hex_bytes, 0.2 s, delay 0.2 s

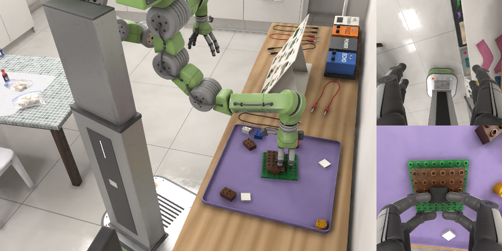R 262 1026 1011, 0 100 0, 19 0 98, 26, tips 19 -22 131, 18 20 131, -18 13 128, -18 -13 128. L -7 961 1755, 0 100 0, 79 0 -61, 126, tips 18 74 147, 18 -74 147, -18 -74 147, -18 74 147. Base. Camera 1068, -6 64 77, 100 9 0

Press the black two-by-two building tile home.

8078007E98037D7800E138008518018007D78008007E98138008178137FF7FB800800800800000800800800800800800800800800800800800800800800
